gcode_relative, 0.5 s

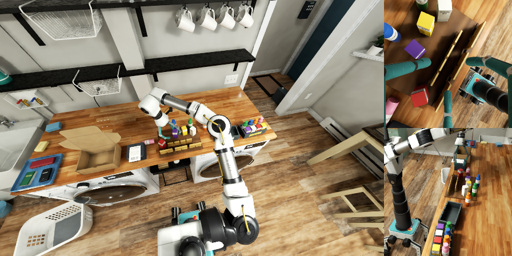R 564 21 1215, 2 -31 -95, -100 -6 0, 70, tips 0 -40 200, 36 21 200, -36 21 200. Camera 59 -17 1935, 59 -11 -80, -18 -98 0

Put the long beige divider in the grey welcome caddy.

G91 G1 X0.0 Y0.0 Z0.0 A0.0 B0.0 C0.0 S33.8
M100 (thumb) 0.0 16.1 -2.5
M100 (index) -16.1 -9.4 -2.9
M100 (middle) 16.1 -9.4 -2.9
